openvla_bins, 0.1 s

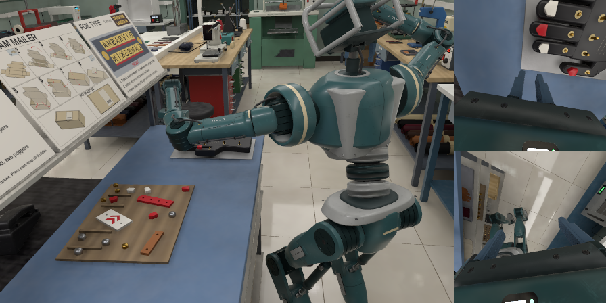R 524 -360 1464, 4 90 43, 90 -22 38, 110. L -204 -45 1451, 1 92 39, 97 9 -22, 23. Base. Camera 646, -5 -90 -43

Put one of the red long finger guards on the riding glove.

128 128 128 128 128 128 255 119 135 112 125 136 134 53 128 128 128
